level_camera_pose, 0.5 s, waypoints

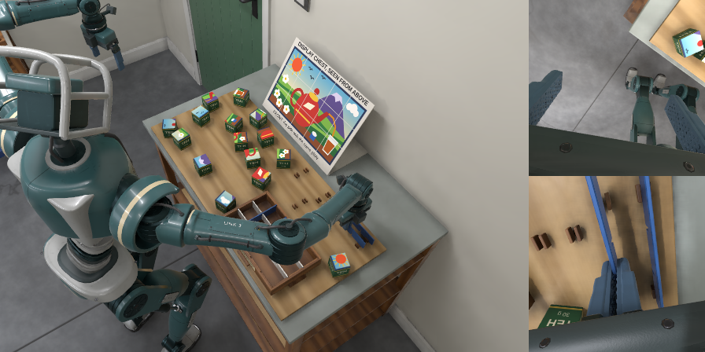R 255 1155 652, 0 100 -1, 84 1 55, 3. L -518 907 1140, 0 100 0, 81 0 -59, 110. Base. Camera 2011, 0 81 59, 100 0 0
R564789413500600499584501555003 L370727535500600500581500441110 B500500500

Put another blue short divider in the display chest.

R544775407501600501600499502000
